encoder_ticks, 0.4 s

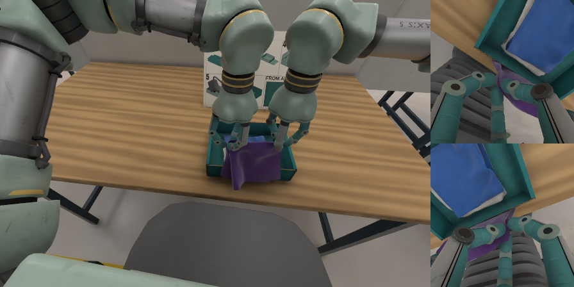R joints 111 30 -94 112 -102 110 8, 410 -105 955, -7 -1 -100, -78 -62 6, 7, tips 0 -4 143, 15 9 146, -8 11 142. L joints 119 16 -103 108 -88 93 37, 390 13 955, -8 -1 -100, 93 -36 -7, 7, tips 0 6 144, 17 -9 147, -1 -10 142. Torso joints 245. Base. Head 9 49. Camera 103 11 1278, 65 10 -75, 15 -99 0
3313,2387,973,3321,882,3296,2134,7,0,-4,143,15,9,146,-8,11,142,3400,2227,877,3277,1047,3106,2467,7,0,6,144,17,-9,147,-1,-10,142,245,0,0,2048,2145,2602

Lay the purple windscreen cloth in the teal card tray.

3292,2365,940,3231,835,3260,2078,0,0,8,136,15,8,146,0,-1,136,3386,2214,825,3197,1008,3086,2402,6,0,-8,136,17,-9,147,6,3,136,245,0,0,2048,2147,2602
